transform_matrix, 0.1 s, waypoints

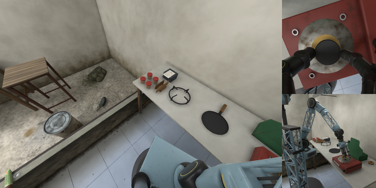R 330 -474 143, 20 -19 -96, -64 -77 1, 49, tips 0 -40 176, 30 94 177, 0 33 178, -30 102 174. Base. Camera 4 239 757, 52 30 -80, 50 -87 0
matrix: 0.739 -0.643 0.203 0.330 -0.615 -0.766 -0.187 -0.474 0.276 0.013 -0.961 0.143; gripper: 0.049; thumb: 0.000 -0.040 0.176; index: 0.030 0.094 0.177; middle: 0.000 0.033 0.178; ring: -0.030 0.102 0.174
base: 0.000 0.000 0.000

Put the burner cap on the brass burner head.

matrix: 0.744 -0.635 0.207 0.330 -0.606 -0.772 -0.193 -0.473 0.282 0.018 -0.959 0.141; gripper: 0.035; thumb: 0.000 -0.025 0.172; middle: 0.000 0.010 0.172; ring: -0.030 0.108 0.170
base: 0.000 0.000 -0.001
